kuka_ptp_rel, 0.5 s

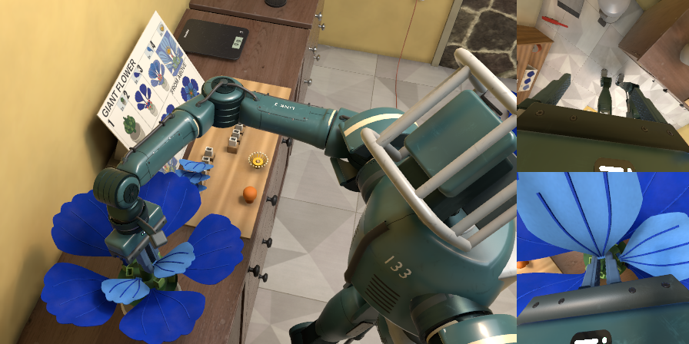R joints 91 34 -86 81 104 -95 -89, 502 -145 247, -17 17 -97, 69 73 1, 11. L joints 105 56 -90 113 -78 98 -122, 407 235 298, 0 0 -100, 0 -100 0, 110. Torso joints 439. Base. Camera 467 447 1242, -17 -61 -78, -98 21 5

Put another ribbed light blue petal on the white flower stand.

R: PTP_REL {A1 -1.11, A2 -0.06, A3 -0.79, A4 0.20, A5 -0.68, A6 1.31, A7 -0.14}
R: GRIP(9.1)
L: PTP_REL {A1 -0.16, A2 0.06, A3 -0.09, A4 0.09, A5 -0.17, A6 -0.18, A7 -0.01}
SET_torso({t1 1.5})
